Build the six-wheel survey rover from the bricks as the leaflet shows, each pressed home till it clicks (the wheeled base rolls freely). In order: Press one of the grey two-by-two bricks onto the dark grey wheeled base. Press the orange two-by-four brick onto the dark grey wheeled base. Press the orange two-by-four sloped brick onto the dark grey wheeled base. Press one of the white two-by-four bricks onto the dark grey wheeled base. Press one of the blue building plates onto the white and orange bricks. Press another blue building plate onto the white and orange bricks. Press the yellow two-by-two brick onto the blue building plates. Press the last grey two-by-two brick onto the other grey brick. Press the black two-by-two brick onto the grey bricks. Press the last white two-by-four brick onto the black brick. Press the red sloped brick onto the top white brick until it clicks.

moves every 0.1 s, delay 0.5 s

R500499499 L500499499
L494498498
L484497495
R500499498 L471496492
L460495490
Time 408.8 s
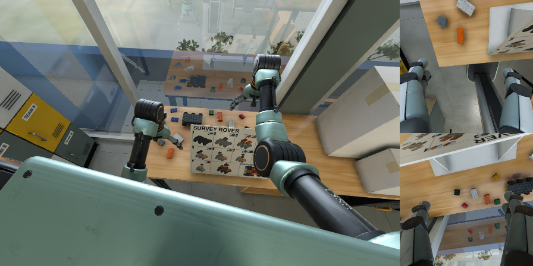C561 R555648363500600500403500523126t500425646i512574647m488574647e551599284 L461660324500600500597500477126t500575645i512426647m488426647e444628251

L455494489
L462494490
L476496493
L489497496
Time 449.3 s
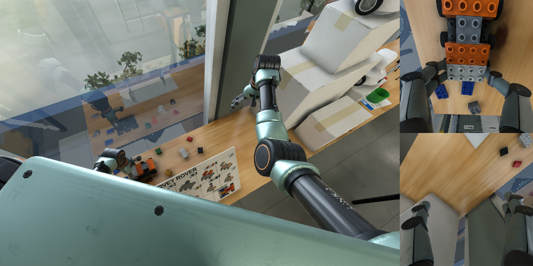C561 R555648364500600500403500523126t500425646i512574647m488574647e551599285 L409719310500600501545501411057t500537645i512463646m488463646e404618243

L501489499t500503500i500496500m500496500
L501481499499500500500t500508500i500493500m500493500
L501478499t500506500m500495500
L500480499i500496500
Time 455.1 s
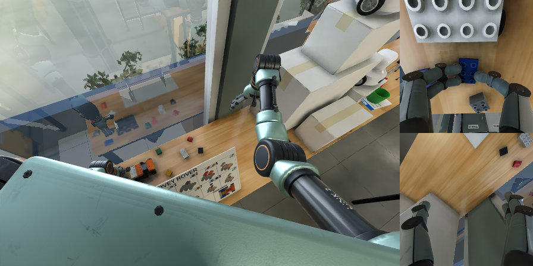C561 R556648363500600500403500523126t500425646i512574647m488574647e552599284 L394730299500600500539500408019t500521630i512485631m488485631e402616242

L500488499500499500500
L500480499500492500500
L501474499500484500500
L502470501500473500500
L503469503500465499500
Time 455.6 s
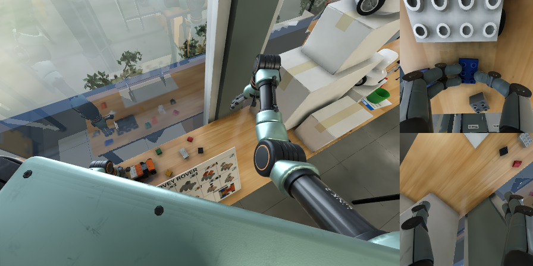C561 R556648363500600500403500523126t500425646i512574647m488574647e552599284 L394730299500600500539500408019t500521630i512485631m488485631e402616242

L507472506500462499500
L511476509500461500500
L516482514500460500500
L518489518500461500500
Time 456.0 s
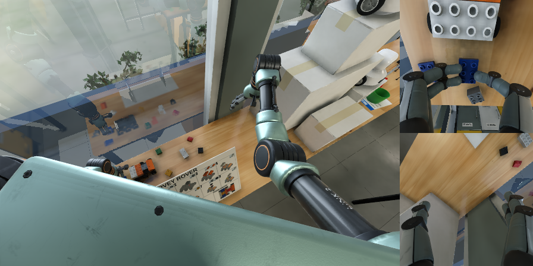C561 R556648363500600500403500523126t500425646i512574647m488574647e552599284 L394723299500600500549500413019t500521630i512485631m488485631e397612239

L520496520500461500500
L521500520500461500500
L521504520500461499500
L519506518500463500500
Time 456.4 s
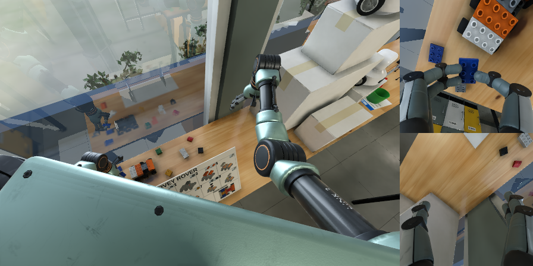C561 R556648363500600500403500523126t500425646i512574647m488574647e552599284 L397712302500600500585499448019t500521630i512485631m488485631e391606238

L513507512500471500500
L507507505501481500500
L501505500501491500500
hold
